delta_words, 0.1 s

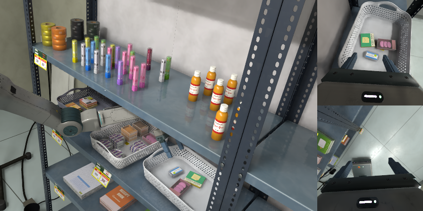R 86 784 424, 0 100 0, 4 0 -100, 110. L 160 801 1027, 49 77 -41, -61 -4 -79, 78. Camera 908, 5 49 87, 99 -11 0

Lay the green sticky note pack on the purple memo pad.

R right 0 tipaway 0 L right 51 down 26 near 37 tipaway 1 ccw 5
